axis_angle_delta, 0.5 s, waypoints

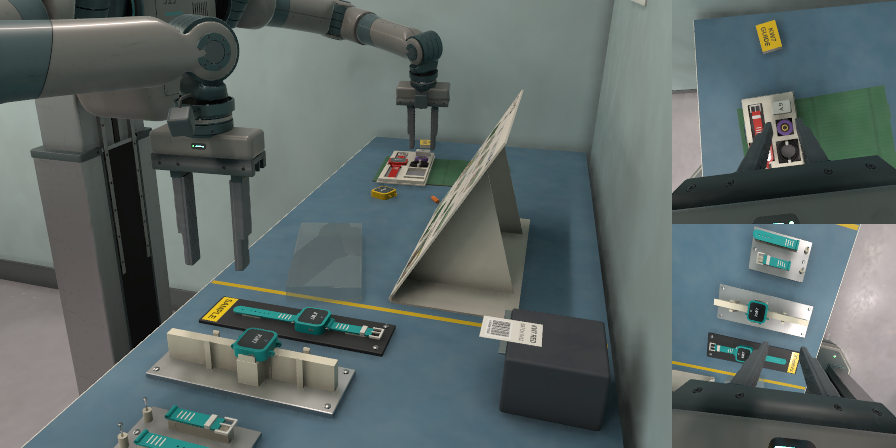R 392 -410 136, -1 0 -100, -100 -8 1, 57. L 476 530 57, -2 25 -97, 100 8 0, 42. Base. Camera 769 -1043 472, -30 88 -38, 95 32 -1

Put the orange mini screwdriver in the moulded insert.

right position: 0.0 0.0 0.0
left position: 0.0 0.0 1.5; rotation: 0.21 0.83 0.51 0.1
base: 0.0 0.0 0.0
